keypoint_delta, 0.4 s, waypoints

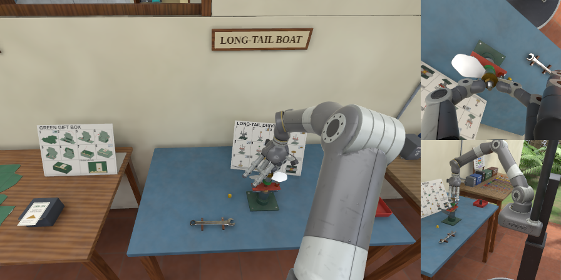R 273 700 630, -6 100 -4, -86 -7 -51, 20, tips 0 -23 158, 30 122 159, 0 20 160, -30 125 157. Base. Camera 927, 0 63 78, 100 0 0

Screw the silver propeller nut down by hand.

R500500500492500495509501505t500505500i500502498m500495500r500500501 B500500500
